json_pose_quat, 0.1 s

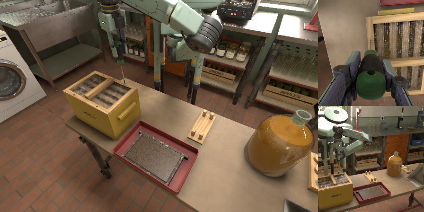R 457 -251 372, 0 -1 -100, 87 -50 0, 31. Base. Camera 1078 -5 686, -70 -9 -71, -12 99 -1
{"arm": {"position": [0.457, -0.251, 0.372], "rotation": [0.003, 0.866, 0.499, -0.004], "gripper": 0.031}, "base": [0.000, 0.000, 0.000]}

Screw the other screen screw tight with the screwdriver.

{"arm": {"position": [0.456, -0.251, 0.372], "rotation": [0.004, 0.721, 0.693, -0.003], "gripper": 0.015}}
